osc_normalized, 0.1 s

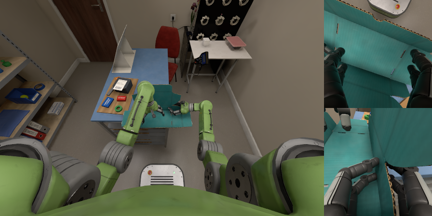R 546 -58 869, 19 90 -39, 98 -14 15, 0, tips 18 -3 141, 18 9 144, -18 5 143, -18 -8 143. L 448 65 926, -3 -6 -100, -34 94 -5, 126, tips 18 71 146, 18 -73 146, -18 -74 146, -18 73 146. Base. Head 0 57. Camera 99 1 1569, 54 0 -84, 0 -100 0

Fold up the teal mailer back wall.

[0.000, 0.000, 0.000, 0.000, 0.000, 0.000, 1.00, 0.000, 0.000, 0.000, 0.000, 0.000, 0.000, 0.000, 0.000, 0.000, 0.000, 0.000, 0.000, -0.004, 0.056, 0.015, -0.018, 0.021, 0.110, -1.00, 0.000, 0.031, -0.023, 0.000, -0.036, -0.025, 0.000, -0.037, -0.025, 0.000, 0.036, -0.026, 0.000, 0.000, 0.000, 0.000, 0.000]
